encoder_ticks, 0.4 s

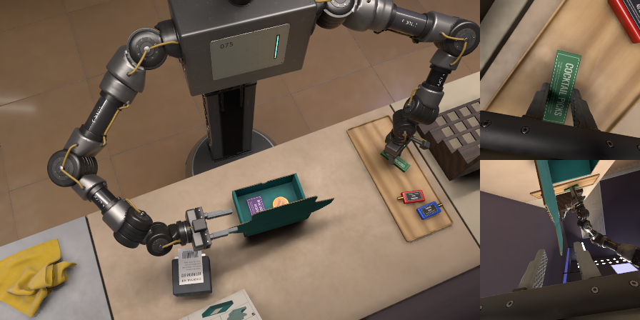R joints 47 51 -62 94 -35 41 43, 503 -163 1114, 0 99 -17, -100 0 -1, 44. L joints 69 69 -121 103 -32 -29 -35, 381 507 870, 21 12 -97, 50 -87 0, 34. Torso joints 910. Base. Camera 793 -231 2251, -38 12 -92, 29 96 1
2587,2632,1339,3120,1645,2512,2532,44,2828,2829,674,3221,1679,1715,1649,34,910,0,0,2048

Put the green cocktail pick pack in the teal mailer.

2585,2634,1340,3123,1646,2512,2532,44,2886,2872,697,3294,1589,1705,1675,0,910,0,0,2048
